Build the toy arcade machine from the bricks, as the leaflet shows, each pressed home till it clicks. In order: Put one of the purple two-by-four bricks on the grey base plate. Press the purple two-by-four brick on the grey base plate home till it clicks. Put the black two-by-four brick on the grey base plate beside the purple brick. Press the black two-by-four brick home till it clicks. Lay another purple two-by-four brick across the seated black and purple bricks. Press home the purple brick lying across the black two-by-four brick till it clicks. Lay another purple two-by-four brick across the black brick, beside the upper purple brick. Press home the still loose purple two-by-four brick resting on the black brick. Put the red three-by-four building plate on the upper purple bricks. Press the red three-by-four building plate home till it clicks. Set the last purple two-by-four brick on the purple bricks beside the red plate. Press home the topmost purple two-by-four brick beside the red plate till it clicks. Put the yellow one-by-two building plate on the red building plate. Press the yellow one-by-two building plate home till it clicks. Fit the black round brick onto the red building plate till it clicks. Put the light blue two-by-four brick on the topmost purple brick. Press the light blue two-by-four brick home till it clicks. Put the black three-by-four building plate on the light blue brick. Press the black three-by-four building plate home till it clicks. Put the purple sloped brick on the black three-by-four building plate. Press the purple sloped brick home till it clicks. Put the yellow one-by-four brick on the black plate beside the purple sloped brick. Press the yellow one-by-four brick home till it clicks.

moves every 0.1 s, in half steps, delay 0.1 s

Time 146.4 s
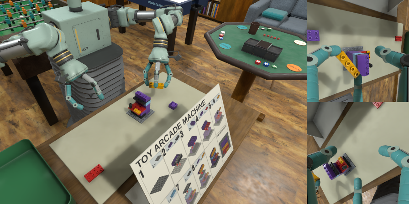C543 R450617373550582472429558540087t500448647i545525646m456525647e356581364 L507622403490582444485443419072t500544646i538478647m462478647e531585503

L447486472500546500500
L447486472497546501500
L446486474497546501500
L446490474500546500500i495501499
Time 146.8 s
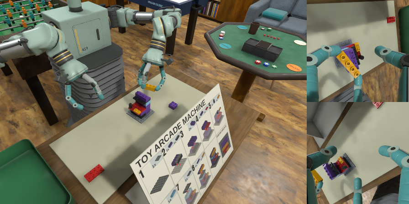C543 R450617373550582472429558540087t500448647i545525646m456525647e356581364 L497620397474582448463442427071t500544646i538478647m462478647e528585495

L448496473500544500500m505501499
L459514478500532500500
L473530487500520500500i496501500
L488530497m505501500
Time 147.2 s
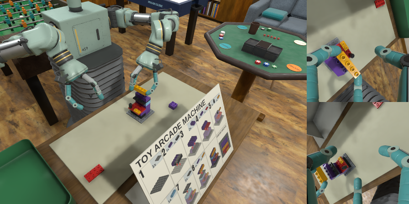C543 R450617372550582472429558540087t500448647i545525646m456525647e356581364 L489622393464582456448443436071t500544646i538478646m462478646e524587487

L496520502i495501500
hold
hold
hold
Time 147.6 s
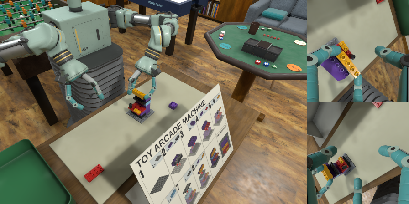C543 R450617373550582472429558540087t500448647i545525646m456525647e356581364 L489624393464582456448443437071t500544646i538479647m462478647e524588487

L501510503497500501500
L501522503
L502526504i495500499m505501499
L502522504
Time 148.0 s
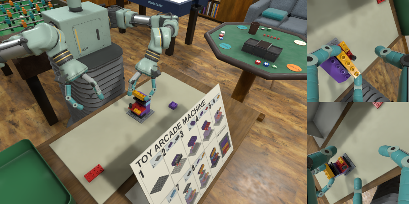C543 R450617373550582472429558540087t500448647i545525646m456525647e356581364 L489628392463582455448442437071t500544646i538479647m462478647e525591487

L501516506
L499512504
L499506504
L501504503
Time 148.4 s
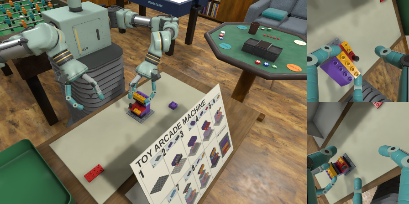C543 R450617373550582472429558540087t500448647i545525646m456525647e356581364 L489630393463581455448442437071t500544646i538478646m462479646e525592488

Li494500500
hold
Lm505499500
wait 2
Lt500508500i503494500m498494500
L497500501i504493500m496493500
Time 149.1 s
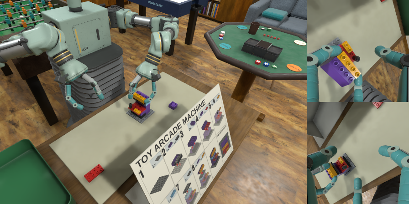C543 R450617373550582472429558540087t500448647i545525646m456525647e356581364 L489631393463582455448442437071t500544646i538479647m462479646e525593488

Li505493500m495493500
Li505498500m495497500
Li504501500m497500500
L499496504m498502500
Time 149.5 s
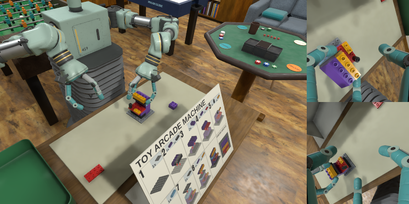C543 R450617373550582472429558540087t500448647i545525646m456525647e356581364 L489631392463582455448442437087t500551646i543472647m456472647e525593487

L499496504
L499494504
L499482502503506495500
L499468502508512491500
L496460502514520486500
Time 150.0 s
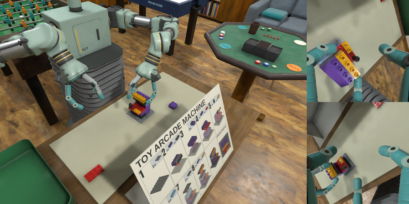C543 R450617373550582472429558540087t500448647i545525646m456525647e356581364 L489630392464583457446444438087t500552646i545474647m455474647e524590486

L493462507518524481500
L488468514520528477500
L483476522522528478500
L480484527523528477500
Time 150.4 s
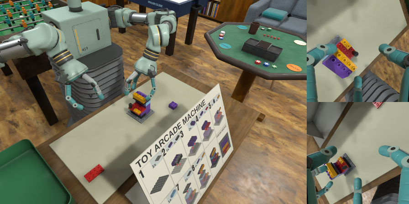C543 R450617373550582472429558540087t500448647i545525646m456525647e356581364 L488624394468590471431457441087t500552646i545474647m455474647e517579479

L478490529523528477500
L478492529523528477500
L478494529522528478500
L478496529520528477500
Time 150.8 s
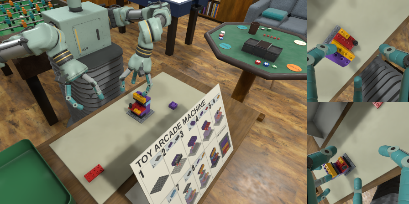C543 R450617373550582472429558540087t500448647i545525646m456525647e356581364 L485623399478597489417475450087t500552646i545474647m455474647e509571474

L480502527520528477500
L484510521518524481500
L491518513514518486500
L496522507
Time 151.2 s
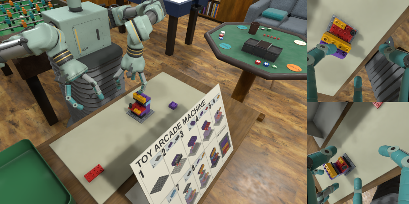C543 R450617373550582472429558540087t500448647i545525646m456525647e356581364 L482624403489599503408491462087t500552646i545474647m455474647e503567470

L497524505
L498522506
L498520506500500500500
L497518508
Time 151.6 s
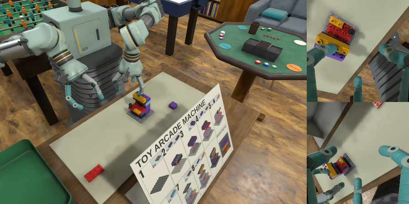C543 R450617373550582472429558540087t500448647i545525646m456525647e356581364 L481628403492599506407494464087t500552646i545474647m455474647e503568469

L496522507
hold
hold
hold
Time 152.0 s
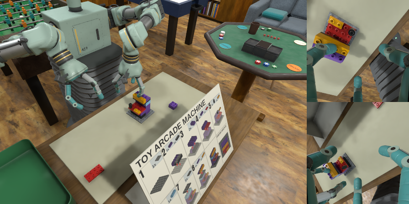C543 R450617373550582472429558540087t500448647i545525646m456525647e356581364 L481629403493600505407495464087t500552646i545474645m455474647e503569469

L499504504i500499502
L501496503
L501486503
L502476504
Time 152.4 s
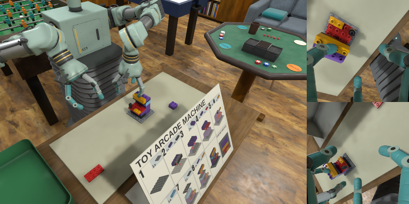C543 R450617373550582472429558540087t500448647i545525646m456525647e356581364 L481629403493600505407495465087t500552646i545475646m455474647e503569469

L506460509501494503500
L511448517496488502500
L515450524492476502500
L517464528487466501500i500500499
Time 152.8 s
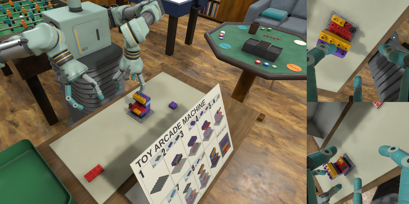C543 R450617373550582472429558540087t500448647i545525646m456525647e356581364 L482624404492600505408494462088t500552646i545473647m455474647e503566470

L520478532486460503500
L521484533483456503500
L521486533483456503500
L521488533484456502500
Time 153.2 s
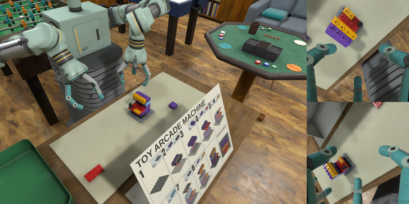C543 R450617373550582472429558540087t500448647i545525646m456525647e356581364 L486619409491599493421488440087t500552646i545474646m455474647e513564482

L521488533486458503500
L521490533486458503500
L521490533483458503500
L521490533483456503500
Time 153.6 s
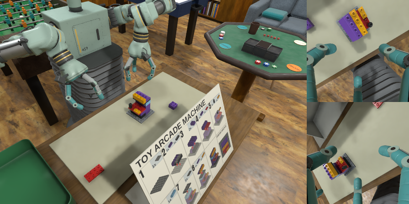C543 R450617373550582472429558540087t500448647i545525646m456525647e356581364 L490617414493598482439481423087t500552646i545474646m455474647e520565492

L521488533483456503500
L521488533486456503500
L520490535486456503500
L520490532484458502500
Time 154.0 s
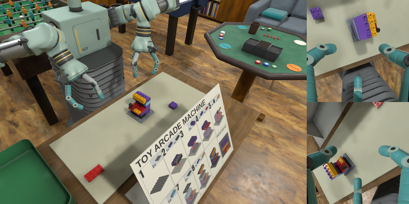C543 R450617373550582472429558540087t500448647i545525646m456525647e356581364 L494615419498596471462472412087t500552646i545474646m455474647e524566501

L520490532484458502500e523514542
L520488532484458502500e520512539
L521490533486456503500e516508537
L521490533484456502500
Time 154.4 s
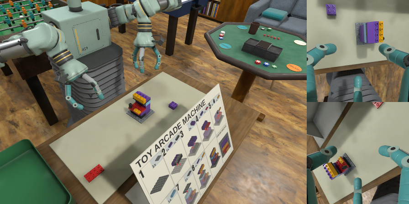C543 R450617373550582472429558540087t500448647i545525646m456525647e356581364 L498614424505592462486463408087t500552646i545474646m455474647e528567509

L521490533484456502500
L520488532483456503500
L520488532485458504500
L520490532486458503500
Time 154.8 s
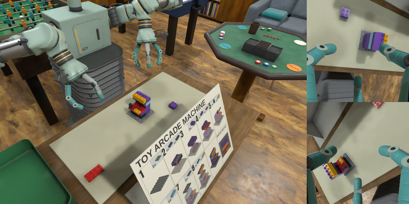C543 R450617373550582472429558540087t500448647i545525646m456525647e356581364 L501612429515589456511454412087t500552646i545474646m455474647e530567515

L520490532484458502500
L520490532484456502500
L519488529484458502500
L519490529486460503500
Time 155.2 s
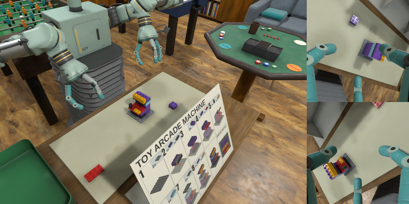C543 R450617373550582472429558540087t500448647i545525646m456525647e356581364 L505611434525585453534447422087t500552646i545474646m455474647e530566520

L515492524489468502500
L511494519492476502500
L507494512496486499500
hold
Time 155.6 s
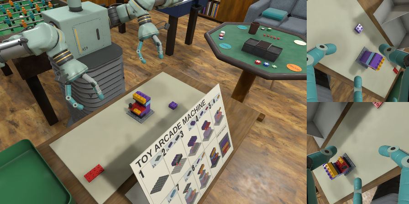C543 R450617373550582472429558540087t500448647i545525646m456525647e356581364 L508610438533582453548443434087t500552646i545474646m455474647e530566522

L501498503500498500500
hold
hold
L498498503
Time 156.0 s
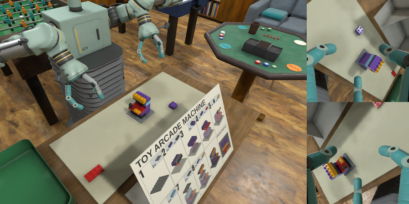C543 R450617373550582472429558540087t500448647i545525646m456525647e356581364 L509610438534582454549442435087t500552646i545474646m455474647e530565522

hold
hold
hold
hold
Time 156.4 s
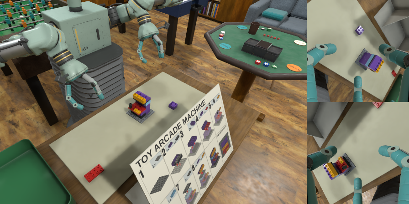C543 R450617373550582472429558540087t500448647i545525646m456525647e356581364 L508610438534582454549443435087t500552646i545474646m455474647e530565522

hold
hold
hold
hold
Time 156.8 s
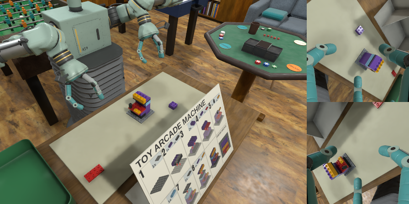C543 R450617373550582472429558540087t500448647i545525646m456525647e356581364 L508610438534582454549443435087t500552646i545474646m455474647e530565522

done
